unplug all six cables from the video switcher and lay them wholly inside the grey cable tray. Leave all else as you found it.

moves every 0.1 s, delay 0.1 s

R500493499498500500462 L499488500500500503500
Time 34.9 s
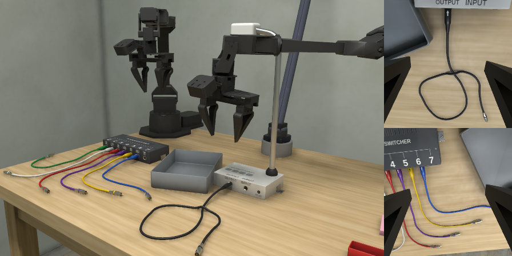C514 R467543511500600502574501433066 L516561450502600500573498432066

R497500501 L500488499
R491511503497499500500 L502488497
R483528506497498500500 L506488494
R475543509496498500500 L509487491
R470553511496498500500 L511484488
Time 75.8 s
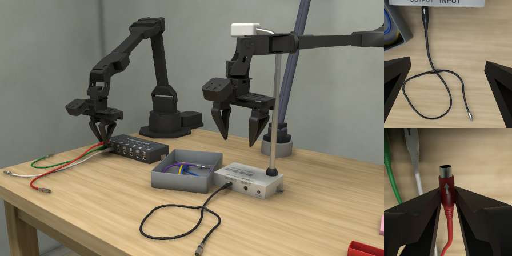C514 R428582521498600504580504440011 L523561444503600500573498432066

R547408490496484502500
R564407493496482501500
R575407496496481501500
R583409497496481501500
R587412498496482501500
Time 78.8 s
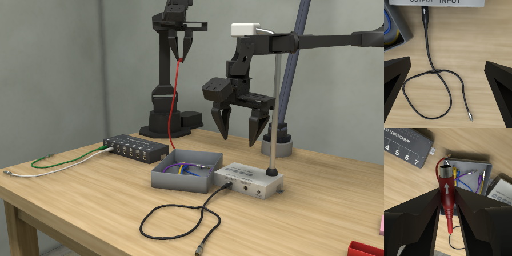C514 R487522518496600503599504485011 L523561444503600500573498432066

hold
hold
hold
hold
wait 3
R506473508497490499500
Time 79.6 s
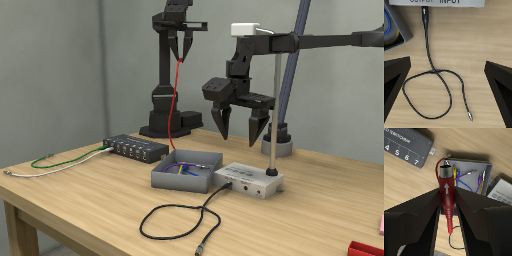C514 R487522518496600503599504485011 L523561444503600500573498432066

R510454515498481499500
R513444519498475499500
R513449519498475499500
R510469514498478500500
R507489509498481500500
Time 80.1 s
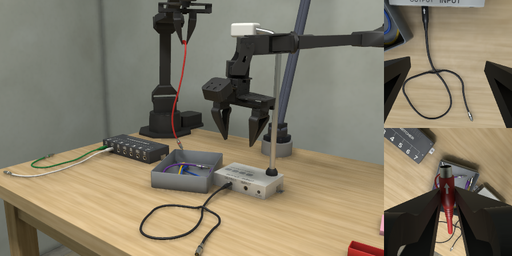C514 R490508523496600502599503510011 L523561444503600500573498432066

R506513503498485500500
R504531500498489499500
R503544498498493499500
R502552494
R502558489497499499500
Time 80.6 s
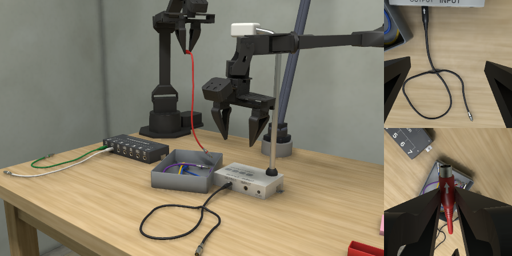C514 R492518522496600502596503526011 L523561444503600500573498432066

R502562484497502499500
R502568480497505499500
R502573477497508499500
R502580472498510500500
R503582469498511500500
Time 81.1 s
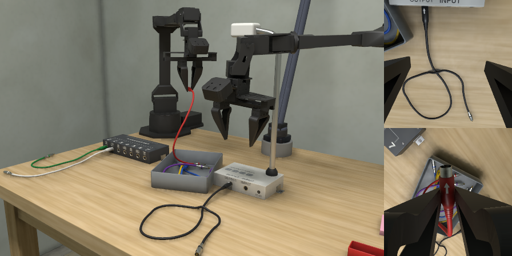C514 R494546515497600501597502523011 L523561444503600500573498432066

R504582466499511500500
R506580465499511500500
R509573464499510500500
R513564464498509500500
R518548464
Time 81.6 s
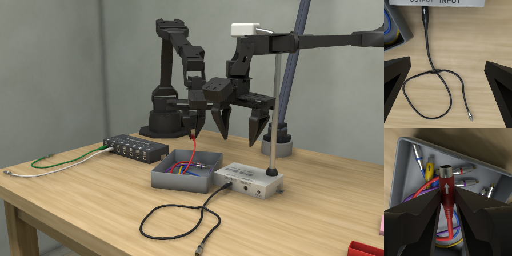C514 R496579503496600502600504509011 L523561444503600500573498432066

R522533464497504499500
R520519473
R514509482
hold
hold
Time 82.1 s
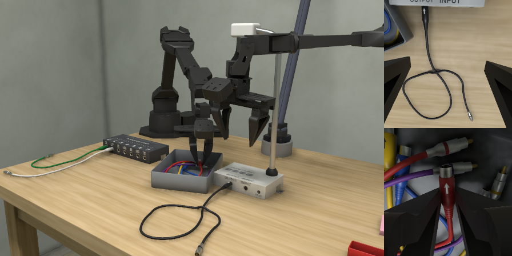C514 R501593494496600503600504505011 L523561444503600500573498432066

hold
hold
R501490496
hold
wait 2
R501490496497500499517
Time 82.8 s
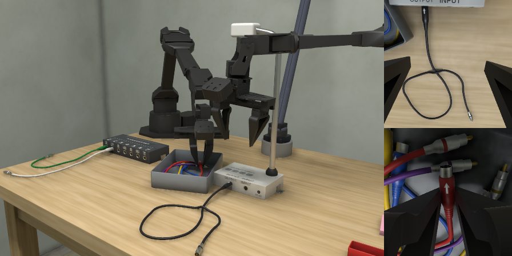C514 R502593494496600503600504505011 L523561444503600500573498432066

hold
hold
hold
hold
hold
R499476497
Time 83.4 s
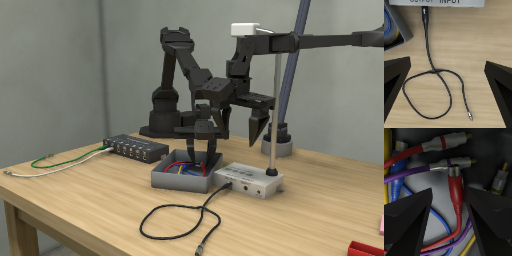C514 R502593494496600502600504505028 L523561444503600500573498432066

R495463499497501499500
R478449508497506499500
R458439517495512499500
R437446529495519499500
R424461538495523500500
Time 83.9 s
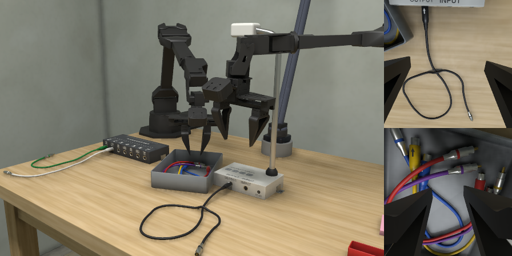C514 R496583498496600503600504499028 L523561444503600500573498432066

R420475542496525500500
R420485544496524500500
R421491544496524500500
R421496545496524500500
R421499544496524500500
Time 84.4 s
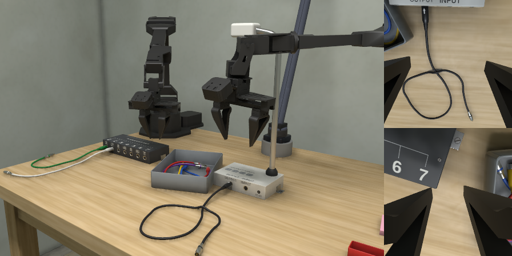C514 R465578515497600503595504468028 L523561444503600500573498432066

R421503543496524501500
R423507541496522501500
R429511538497520501500
R445512529497514501500
R463512519
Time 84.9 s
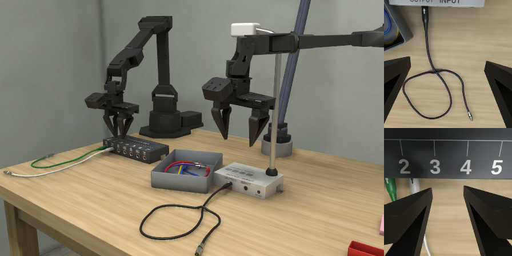C514 R436583532497600502580503440028 L523561444503600500573498432066

R481508509498503501500
R492505503
hold
hold
R496511499499500500500
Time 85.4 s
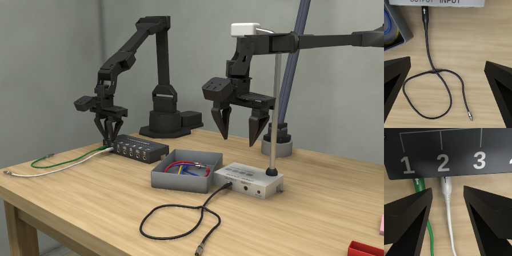C514 R430586535497600501577503437028 L523561444503600500573498432066

R495522499
R495527499
R496524499499500500472
R497515499
hold
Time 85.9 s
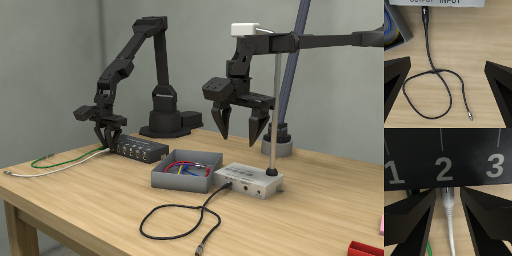C514 R429594535497600500577502437017 L523561444503600500573498432066

hold
R498501500
hold
hold
R495496493
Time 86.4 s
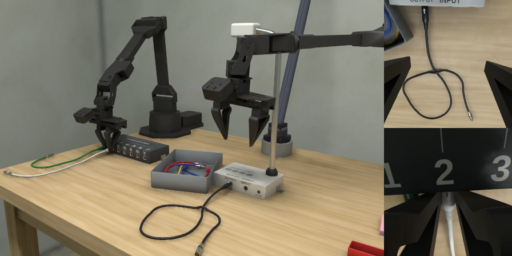C514 R429595535497600500578502437011 L523561444503600500573498432066

R491492487
R487491482
R483491476
R478488470
R475483465
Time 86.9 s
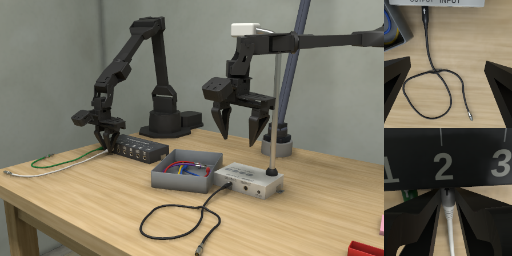C514 R428595535500600505578503437011 L523561444503600500573498432066

R478470465494500503500
R488460473497498501500
R496447475498497501500
R505438475498495501500
R520430476497494502500
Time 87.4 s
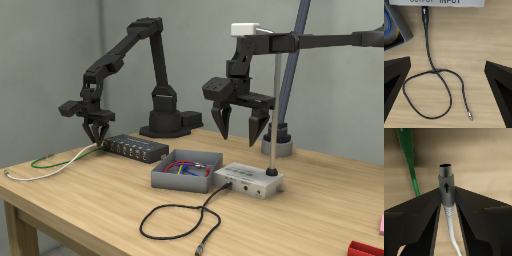C514 R422586524499600503578503438011 L523561444503600500573498432066

R535424477496493502500
R551422479495492502500
R563422480495492502500
R573422481494491501500
R580423483493491501500
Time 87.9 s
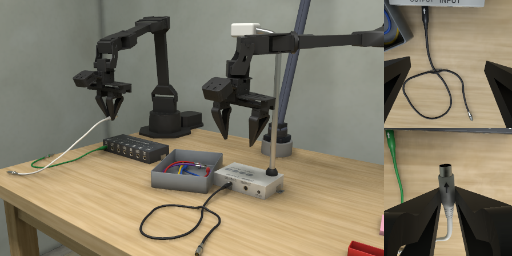C514 R438562517498600503583503445011 L523561444503600500573498432066

R585425485493491501500
R588429488492491500500
R590434491493491500500
R589439494493492500500
R584446498493493500500
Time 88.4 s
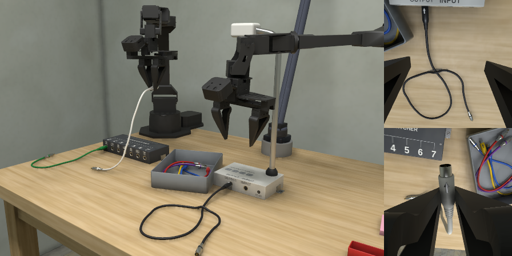C514 R471539512498600499589501454011 L523561444503600500573498432066

R575455500495494500500
R562464502496495500500
R548471502496496499500
R535477502
R524482501497498499500
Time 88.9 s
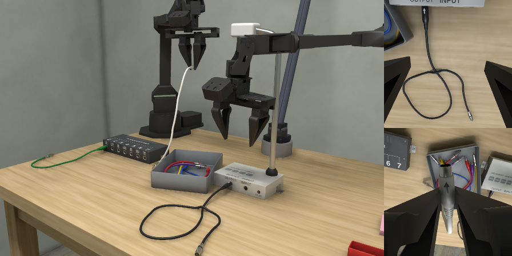C514 R497526512498600495592500461011 L523561444503600500573498432066

R514486501
R508489500
hold
hold
hold
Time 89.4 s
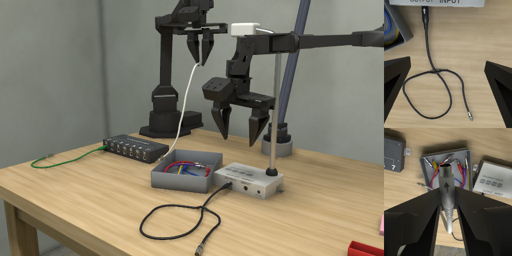C514 R501524512498600495593500462011 L523561444503600500573498432066

hold
hold
hold
hold
hold
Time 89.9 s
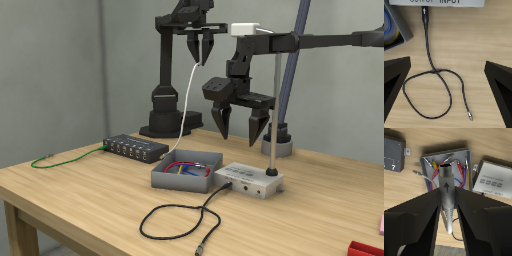C514 R501524512498600495593500462011 L523561444503600500573498432066

R502472508496503499500
R503453516495505499500
R504444521494505499500
R506448523494504498500
R505465520
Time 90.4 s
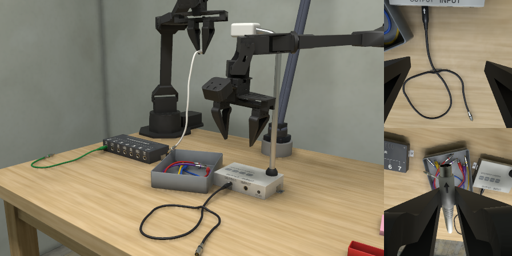C514 R502514516498600493591499458011 L523561444503600500573498432066

R505482517
R503498513497500499500
R503512511
R503523506499498500500
R504526503
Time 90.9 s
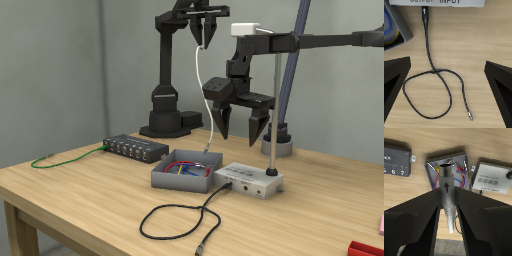C514 R503514520498600493590499457011 L523561444503600500573498432066

R503525498499497499500
R502522495499496499500
R501521491499495499500
R498523486499496499500
R496531481500497500500
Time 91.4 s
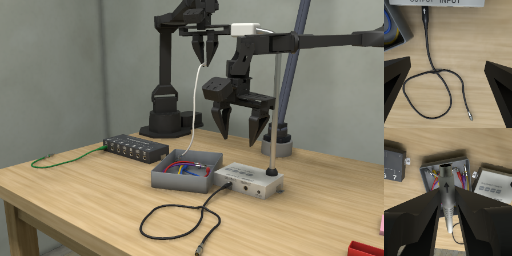C514 R505525518498600494592500461011 L523561444503600500573498432066

R495542476502498500500
R494556474503499501500
R493568472503500501500
R489576472503502500500
R486579472502503500500
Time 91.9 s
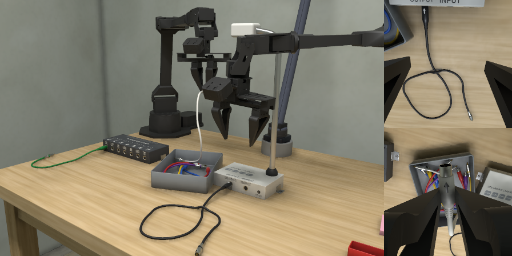C514 R504546509497600498593502463011 L523561444503600500573498432066

R484579472501506500500
R483577472500508500500
R481569474499511500500
R479559476498515500500
R476545480498520500500
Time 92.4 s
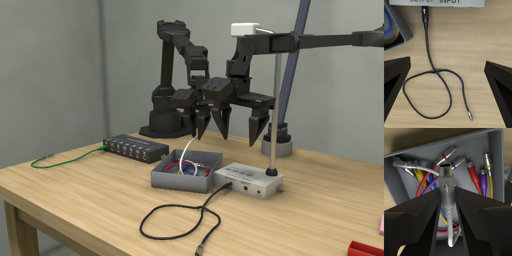C514 R498577499497600501589503455011 L523561444503600500573498432066

R476533485498523499500
R481521490498518499500
R488512494
hold
R499500498499502500500
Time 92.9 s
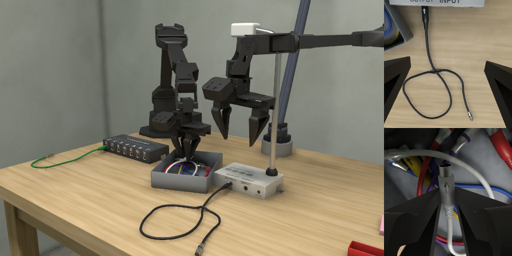C514 R491589495497600501578503437011 L523561444503600500573498432066

R499498498
hold
hold
R499498498
R500501498499501500517
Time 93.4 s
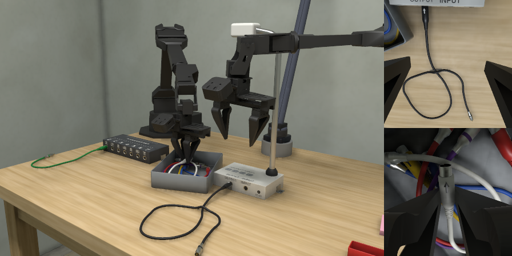C514 R491590495497600501577503436011 L523561444503600500573498432066

hold
R500500498
hold
hold
hold
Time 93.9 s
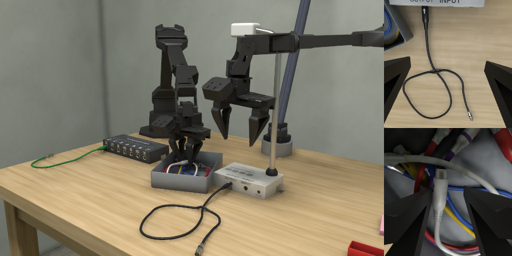C514 R491592495497600501577503436028 L523561444503600500573498432066

R497482499
R491468502
R476454512498500500500
R459444521
R441450533
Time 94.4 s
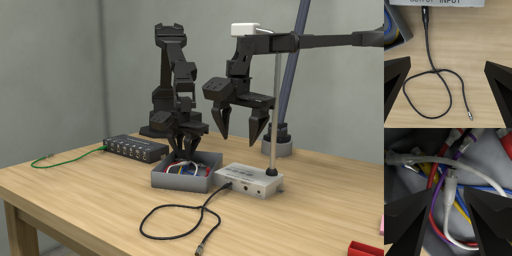C514 R488587497496600503577505437028 L523561444503600500573498432066

R429464541
R425476545
R425485547
R426491547497500500500
R427496548
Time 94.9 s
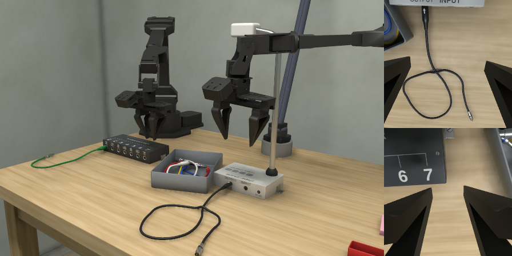C514 R465578512497600503577504437028 L523561444503600500573498432066

R427500547
R429502546
R431506544
R436509541
R450512531
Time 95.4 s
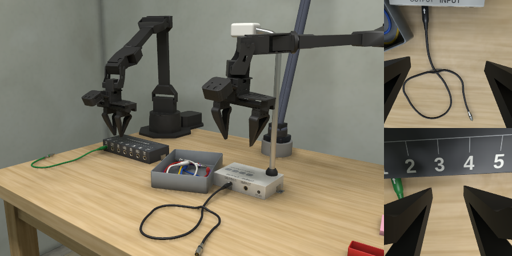C514 R435581533498600502578503437028 L523561444503600500573498432066

R465512521
R482509510
hold
hold
R498499500
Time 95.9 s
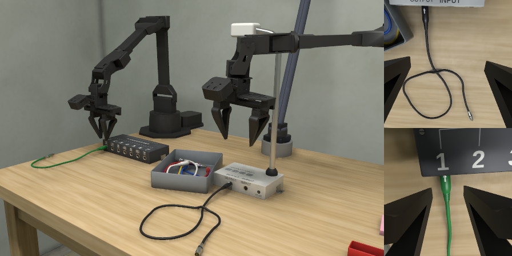C514 R424586540497600501577503436028 L523561444503600500573498432066

R498499500
R496508500
R495520500499500500500
R495526500
R496526500499500500472
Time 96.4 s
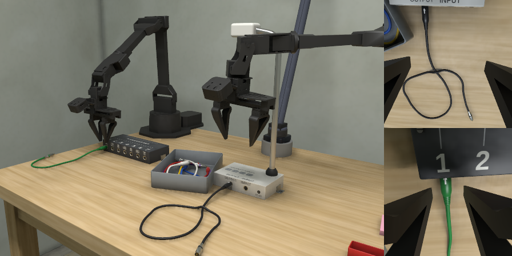C514 R423589540497600500577502437028 L523561444503600500573498432066

R497517500
R497509500
hold
hold
hold
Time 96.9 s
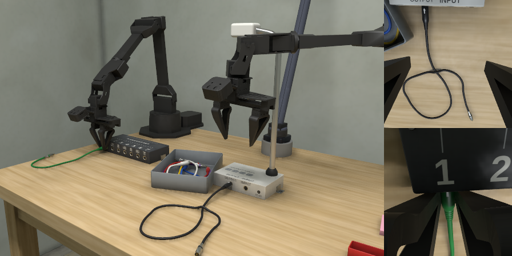C514 R423595540497600500578502437011 L523561444503600500573498432066

hold
hold
hold
R495496493
R492492487
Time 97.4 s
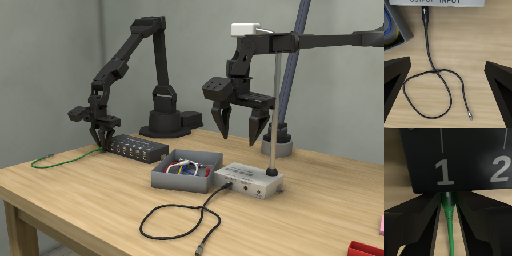C514 R423595540497600500578502437011 L523561444503600500573498432066

R488490482
R483490476
R479487471
R477483467
R482474468497497502500
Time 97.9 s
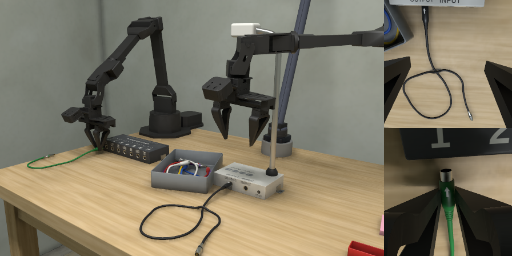C514 R420594535498600502577502437011 L523561444503600500573498432066

R484462463498493501500
R490451454498489501500
R499444447498485501500
R514440443498483501500
R528438442498480501500
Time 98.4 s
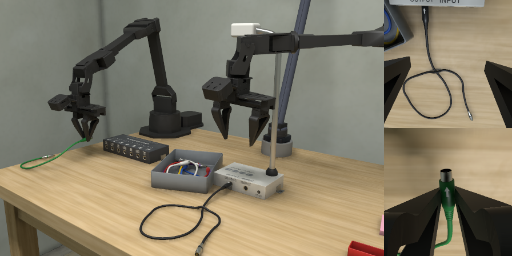C514 R415580521498600501584502445011 L523561444503600500573498432066

R543438441498478501500
R555438441498476501500
R566437440496475501500
R575435441494474501500
R582435447492473500500
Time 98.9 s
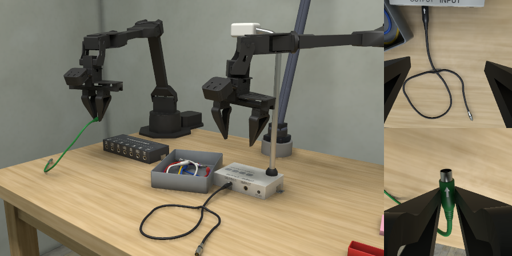C514 R432559499498600500596502472011 L523561444503600500573498432066

R587437456491473500500
R590443471491474500500
R591449485491476501500
R587456500492478501500
R581461510492481501500
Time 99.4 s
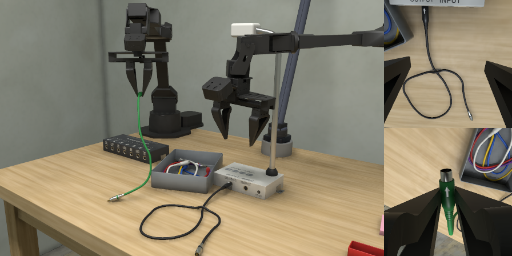C514 R462542486499600493600501502011 L523561444503600500573498432066

R569463519492485501500
R556462523492488501500
R541468523494492500500
R528475519495495500500
R516479514
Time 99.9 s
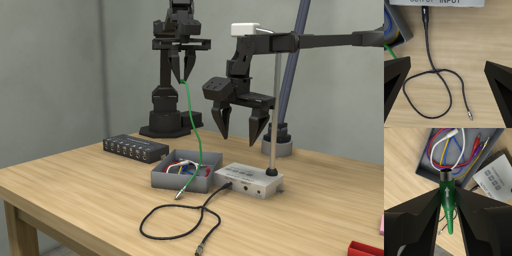C514 R490533491500599488597503524011 L523561444503600500573498432066

hold
R503484506
R501485505
hold
hold
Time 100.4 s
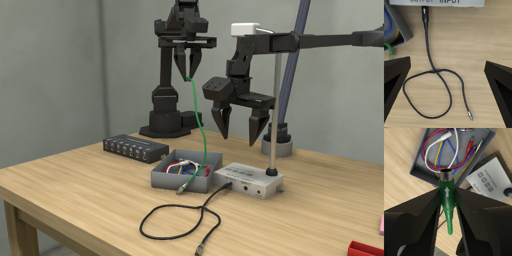C514 R493533493499599488597504525011 L523561444503600500573498432066

hold
hold
hold
hold
hold
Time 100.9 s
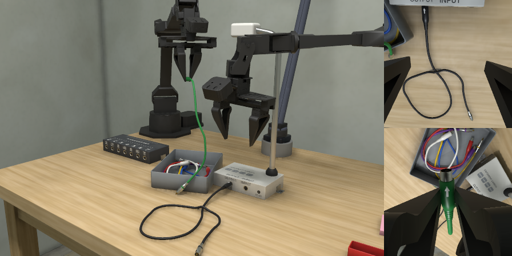C514 R493533493499599488597504525011 L523561444503600500573498432066

R492462507492499499500
R484441510489498498500
R476426510486496498500
R471427507486494498500
R471448502490491500500
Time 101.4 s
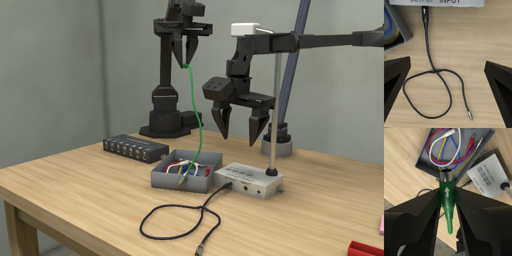C514 R490524494500599484596504528011 L523561444503600500573498432066

R475473498494487502500
R479499493498483504500
R481520488501480505500
R483531486503477506500
R484537485505473506500
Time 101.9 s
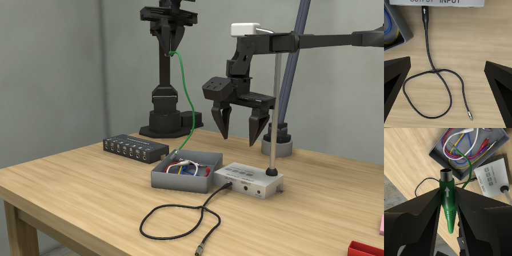C514 R481518493501598479587510548011 L523561444503600500573498432066

R485536484505469506500
R486534483505466506500
R486533484504463506500
R488534484504460506500
R490536485505457506500
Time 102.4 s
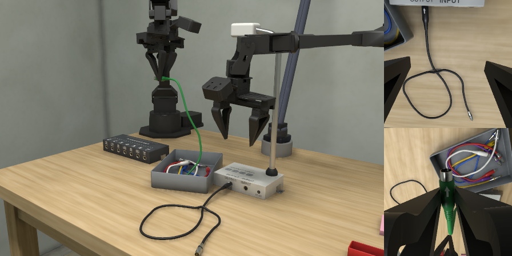C514 R476533486500599488554510583011 L523561444503600500573498432066

R493538486506455506500
R495540488506454505500
R497540490506453504500
R500541491506452503500
R503543492505451503500
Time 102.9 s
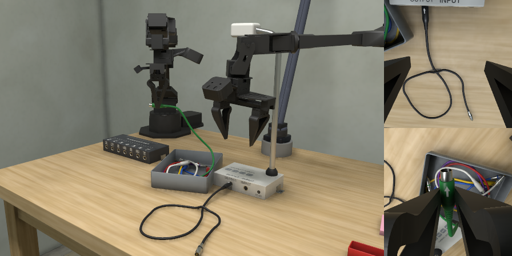C514 R474548482498600496498504600011 L523561444503600500573498432066

R508545494503451502500
R513546496502452501500
R519545498501454500500
R523544500500456500500
R526540502500460500500
